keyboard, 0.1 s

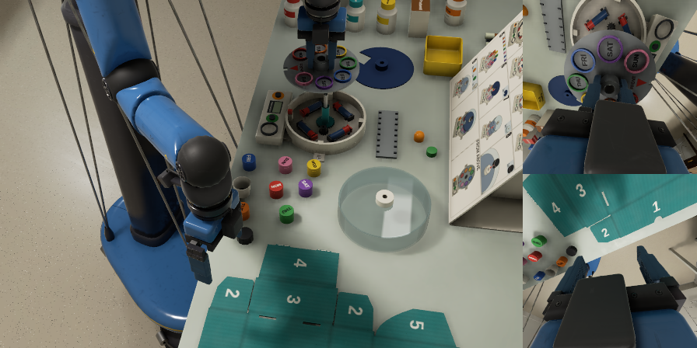R -122 969 692, 0 100 0, -45 0 -89, 94. L 77 971 1179, 0 100 0, -99 0 13, 33. Base. Camera 1113, -4 75 66, 100 5 0

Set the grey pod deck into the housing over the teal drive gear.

L> d2 f3 s14 e4 x10
